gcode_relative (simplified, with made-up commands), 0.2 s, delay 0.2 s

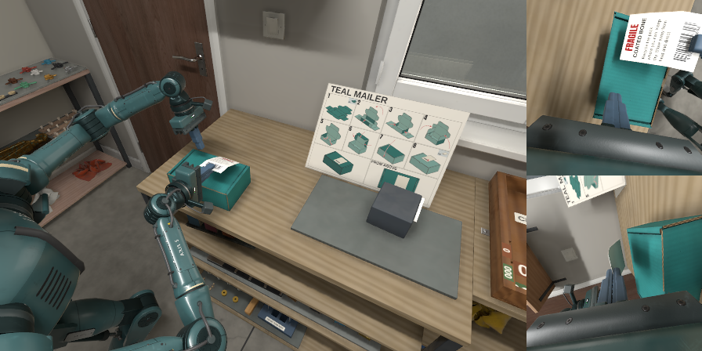R 522 143 150, 82 54 -18, -15 -9 -98, 0. L 545 284 135, 13 -22 -97, -84 -55 1, 0. Base. Camera 345 -472 701, 36 63 -69, 86 -52 -2

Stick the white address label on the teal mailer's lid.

T1 G91 G1 X-0.6 Y2.4 Z-0.9 A0.0 B0.0 C0.0 S0.3
T2 G91 G1 X0.0 Y0.0 Z0.0 A0.0 B0.0 C0.0 S0.4
